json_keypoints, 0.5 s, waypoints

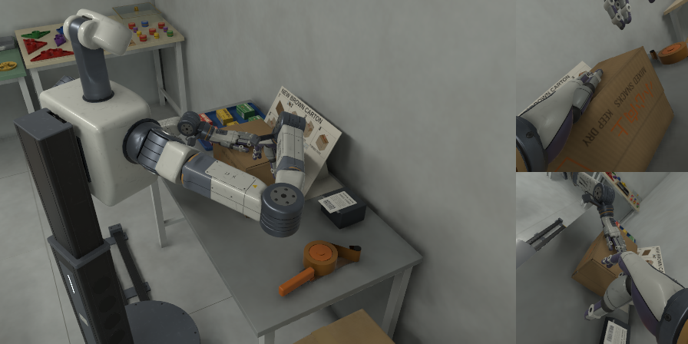R 418 -266 280, 0 0 -100, 33 94 0, 96, tips 16 -12 123, 24 106 124, 6 107 125, -10 40 67, -21 39 63. L 503 -66 166, 24 -39 -89, -54 71 -45, 30, tips 56 -104 75, 27 -144 96, 4 -153 102, -18 -145 98, -40 -122 86. Base. Camera -506 -1063 1154, 60 54 -59, 67 -74 0
{"right": {"points": [417.4, -265.5, 400.4, 398.9, -320.4, 280.3, 437.0, -210.9, 280.4], "thumb": [15.6, -11.9, 123.0], "index": [23.9, 106.5, 124.0], "middle": [6.1, 106.5, 124.9], "ring": [-10.2, 40.0, 67.1], "little": [-21.5, 38.6, 63.0]}, "left": {"points": [474.8, -19.4, 272.9, 489.9, -48.4, 154.8, 516.8, -83.5, 177.3], "thumb": [56.2, -103.7, 74.6], "index": [26.8, -143.6, 96.4], "middle": [4.4, -153.1, 102.2], "ring": [-17.6, -145.0, 97.6], "little": [-39.8, -122.2, 85.5]}, "base": [0.0, 0.0, 0.000]}

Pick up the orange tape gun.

{"right": {"points": [435.4, -303.6, 348.8, 435.5, -349.9, 229.6, 476.3, -271.6, 232.0], "thumb": [14.8, 8.3, 124.2], "index": [23.8, 87.6, 125.2], "middle": [6.1, 87.7, 124.9], "ring": [-10.3, 40.1, 66.0], "little": [-20.9, 38.6, 60.5]}, "left": {"points": [479.0, -22.4, 260.0, 491.7, -52.1, 143.1, 511.4, -77.4, 156.9], "thumb": [56.5, -103.8, 74.6], "index": [26.8, -140.6, 100.4], "middle": [4.6, -146.4, 108.7], "ring": [-16.1, -136.1, 106.6], "little": [-39.7, -116.8, 90.9]}, "base": [0.0, 0.1, 0.000]}
